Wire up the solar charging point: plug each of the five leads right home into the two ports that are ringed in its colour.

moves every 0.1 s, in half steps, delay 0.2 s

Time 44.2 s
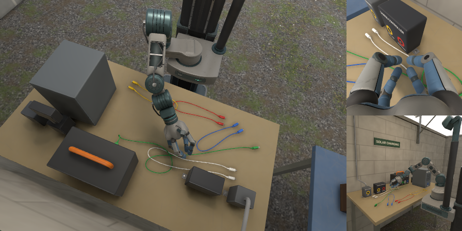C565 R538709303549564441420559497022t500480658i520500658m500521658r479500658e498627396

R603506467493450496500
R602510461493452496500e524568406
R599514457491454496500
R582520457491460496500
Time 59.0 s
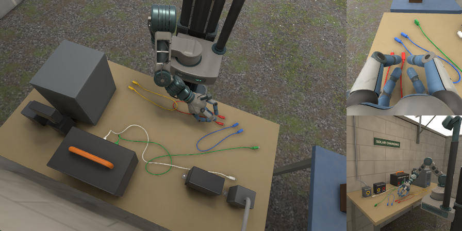C565 R570714353578557474440558445026t500478658i522500658m500522658r478500658e503625408

hold
R511508495502500500500
R524516490
R532522486
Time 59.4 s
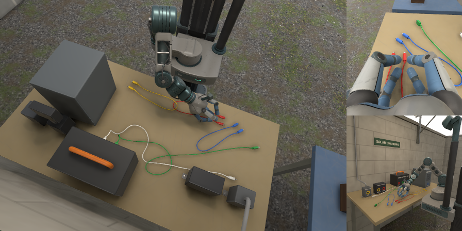C565 R571715352579557475440558445026t500478658i522500658m500522658r478500658e503625407

R534526488500502502500e524518480
R531524490e523518484
R523522494e517516484
R511518495e509514486
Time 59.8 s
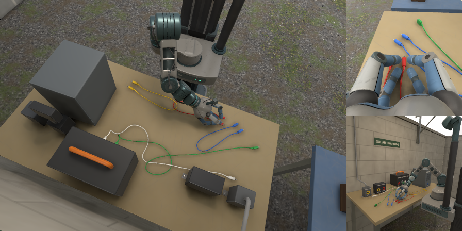C565 R578720349578557475440558445026t500478658i522500658m500522658r478500658e507629402

R502520500e504512491
R500514500500500500500e501510496
R498516500
R498516500t500505500i494500500m500497501r503500501
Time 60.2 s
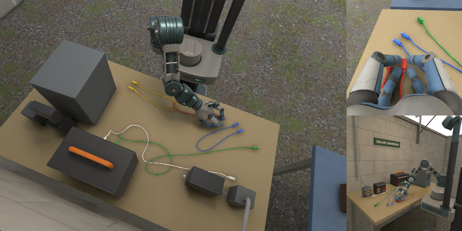C565 R579723349578557474440558445023t500478658i522500658m500520657r480500657e509631400

hold
Rt500505500m500502502r498500502
Rt500506500i494500500m500505502r495500502
Rt500505500i494500500
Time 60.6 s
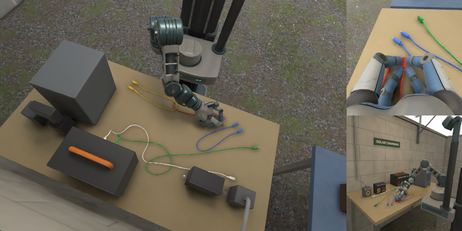C565 R579724349578557474440558445014t500482658i517500658m500515656r485500656e508632400

Rt500506500i494500500
Rt500506500i494500500
Rt500506500i494500500
Rt500507499i493500499
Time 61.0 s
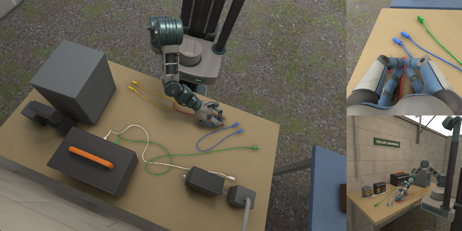C565 R579724349578557474440558445008t500488658i511500658m500515656r485500656e508632400

Rt500508499i492500499
Ri492500498m500503502r497500502
Rt500508496i489500495m500497500r502500500
Rt500512493i483500491m500492497r508500497
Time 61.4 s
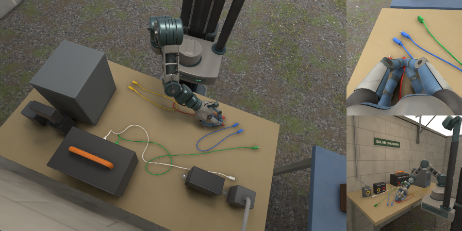C565 R579724349578557474440558445006t500490661i511500661m500515656r485500656e508632400

Rt500514492i480500489m500489496r511500496
Rt500512494i483500491m500492497r508500497
Rt500510495i486500492m500495498r505500498
R502502501
